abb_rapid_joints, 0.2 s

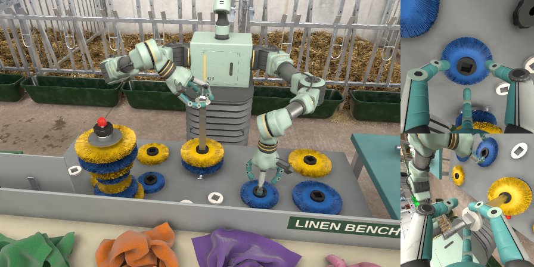R joints 97 32 -66 86 -86 98 -45, 503 -35 315, -11 71 -70, -28 -69 -66, 51, tips 0 -28 147, 9 6 147, -54 31 149. L joints 92 24 -94 65 -121 107 -4, 619 178 69, 0 0 -100, 98 -19 0, 74, tips 0 45 147, 39 -22 147, -38 -23 146. Torso joints 198. Base. Camera 1411 49 807, -82 -9 -57, -11 99 0
T_ROB_R: MoveAbsJ [96.6,32.4,-66.2,86.0,-86.4,97.9,-44.8], vmax, fine, tool0;
T_ROB_R: g_MoveTo 51.1;
T_ROB_R: Set_thumb [0.0,-28.1,146.9];
T_ROB_R: Set_index [8.7,6.0,147.3];
T_ROB_R: Set_middle [-53.9,30.7,149.1];
T_ROB_L: MoveAbsJ [92.4,24.2,-94.0,65.5,-120.7,106.5,-3.5], vmax, fine, tool0;
T_ROB_L: g_MoveTo 73.8;
T_ROB_L: Set_thumb [0.0,45.2,146.8];
T_ROB_L: Set_index [38.9,-22.3,146.8];
T_ROB_L: Set_middle [-38.5,-22.5,146.4];
Set_torso [197.9];
Set_base [0.0,0.0,0.0];

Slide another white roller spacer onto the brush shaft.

T_ROB_R: MoveAbsJ [89.6,34.4,-67.0,91.0,-88.0,92.1,-44.2], vmax, fine, tool0;
T_ROB_R: g_MoveTo 49.6;
T_ROB_R: Set_thumb [0.0,-27.9,146.9];
T_ROB_R: Set_index [7.9,6.6,147.2];
T_ROB_R: Set_middle [-52.8,29.6,149.7];
T_ROB_L: MoveAbsJ [92.4,24.1,-94.0,65.4,-120.7,106.5,-3.6], vmax, fine, tool0;
T_ROB_L: g_MoveTo 74.2;
T_ROB_L: Set_thumb [0.0,45.0,147.6];
T_ROB_L: Set_index [39.1,-23.0,146.5];
T_ROB_L: Set_middle [-38.2,-22.7,146.6];
Set_base [0.0,-0.2,0.0];
